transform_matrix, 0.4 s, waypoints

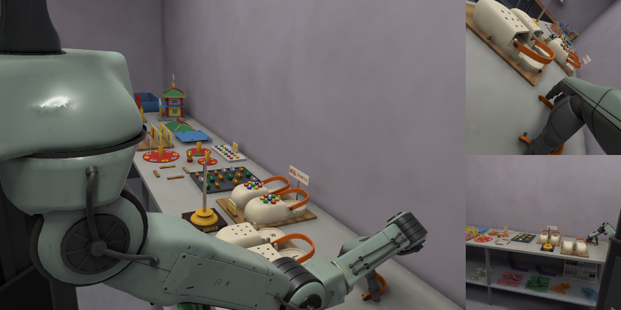R 415 628 21, 10 10 -99, -71 71 0, 83, tips 19 -14 147, 20 125 148, 8 52 90, -14 48 79. Base. Camera 358 -283 667, -32 89 -33, 94 35 4
matrix: -0.701 -0.706 0.102 0.415 -0.699 0.708 0.098 0.628 -0.141 -0.002 -0.990 0.021; gripper: 0.083; thumb: 0.019 -0.014 0.147; index: 0.020 0.125 0.148; middle: 0.008 0.052 0.090; ring: -0.014 0.048 0.079
base: 0.000 0.000 0.000

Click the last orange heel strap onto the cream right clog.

matrix: -0.701 -0.706 0.103 0.415 -0.699 0.708 0.099 0.629 -0.143 -0.003 -0.990 0.015; index: 0.019 0.125 0.148; ring: -0.014 0.048 0.080
